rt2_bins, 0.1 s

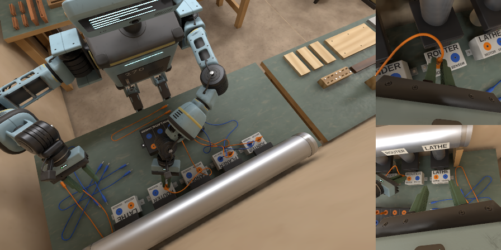R 528 -355 290, 61 10 -78, 16 -99 0, 46. L 624 -131 95, 54 -30 -79, -50 -86 -2, 11. Base. Camera 725 -94 935, -34 19 -92, 45 89 2

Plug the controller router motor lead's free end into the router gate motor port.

0 128 128 128 128 128 128 148 128 128 126 128 128 128 254 128 128 128
